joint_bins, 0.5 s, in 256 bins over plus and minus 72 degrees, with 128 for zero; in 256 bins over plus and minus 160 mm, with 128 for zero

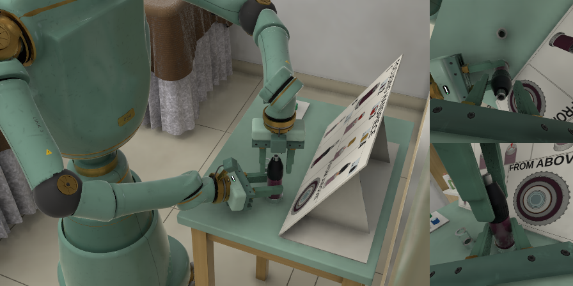R joints 57 23 -94 82 111 21 119, 535 56 46, 61 76 -21, 78 -63 0, 34. L joints 81 13 -84 69 110 -106 30, 537 57 99, 0 0 -100, 87 50 0, 47. Torso joints 379. Base. Camera 939 -768 922, -44 64 -64, 83 55 -2

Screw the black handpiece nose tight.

128 128 128 128 128 128 128 56 135 128 116 128 134 137 231 109 128 128 128 128
